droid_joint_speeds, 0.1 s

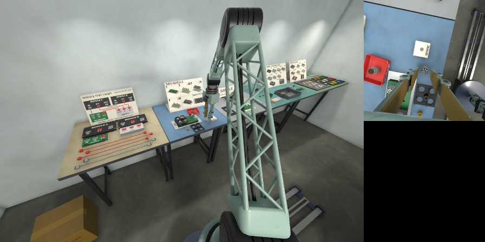R joints 28 49 87 -1 43 59, 803 -417 921, 0 -1 -100, -100 -6 0, 44. Torso joints 152. Camera 58 175 1594, 72 -32 -62, -41 -91 0

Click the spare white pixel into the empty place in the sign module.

[0.00, 0.01, -0.01, 0.00, 0.01, 0.00, 0.75, 0.000]
